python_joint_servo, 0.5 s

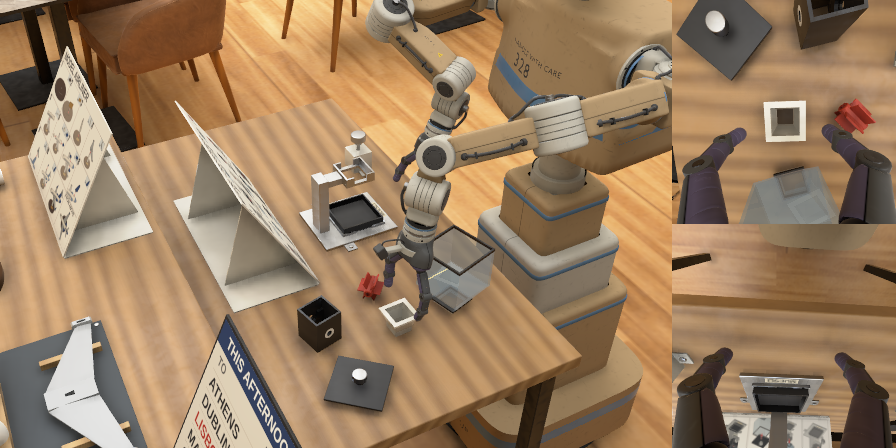R joints 94 1 -121 122 -73 -34 120, 330 -122 30, 37 1 -93, -1 100 0, 120, tips 0 -69 146, 0 68 146. L joints 100 9 -126 54 -58 18 -126, 557 227 84, 17 1 -99, 4 -100 0, 88, tips 0 53 146, 0 -52 147. Torso joints 446. Base. Camera 1161 1189 1171, -34 -70 -63, -90 44 -1
right.servo_j([1.641, 0.025, -2.111, 2.125, -1.278, -0.589, 2.095])
right.gripper.move(0.120)
right.move_thumb(0.000, -0.069, 0.146)
right.move_index(0.000, 0.068, 0.146)
left.servo_j([1.749, 0.157, -2.202, 0.948, -1.020, 0.320, -2.207])
left.gripper.move(0.088)
left.move_thumb(0.000, 0.053, 0.146)
left.move_index(0.000, -0.052, 0.147)
torso.move(0.446)
base.move(0.000, 0.000, 0.000)

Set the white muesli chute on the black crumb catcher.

right.servo_j([1.637, 0.024, -2.114, 2.122, -1.277, -0.592, 2.093])
left.servo_j([1.658, 0.121, -2.230, 0.851, -0.960, 0.313, -2.226])
left.gripper.move(0.078)
left.move_thumb(0.000, 0.047, 0.146)
left.move_index(0.000, -0.046, 0.147)
torso.move(0.447)
